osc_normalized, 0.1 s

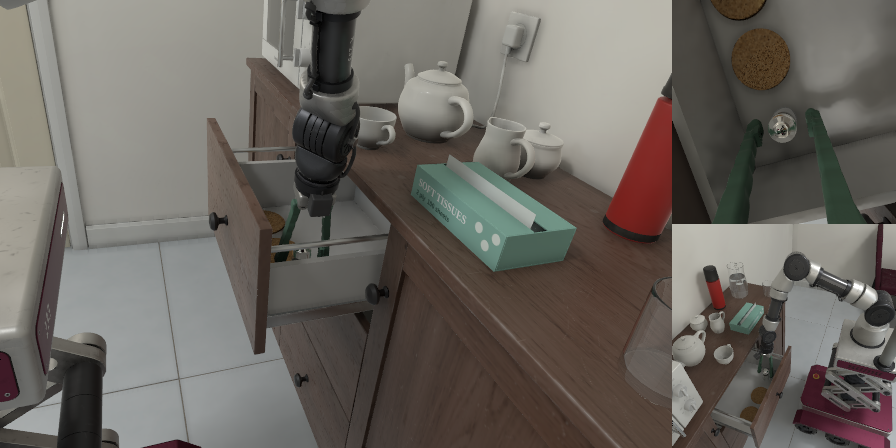R 501 239 638, 2 21 -98, 100 -9 0, 60. Camera 242 -422 1117, 37 78 -50, 92 -37 12

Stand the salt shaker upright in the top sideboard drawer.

[-0.003, 0.000, 0.029, 0.000, 0.000, 0.000, -0.24]
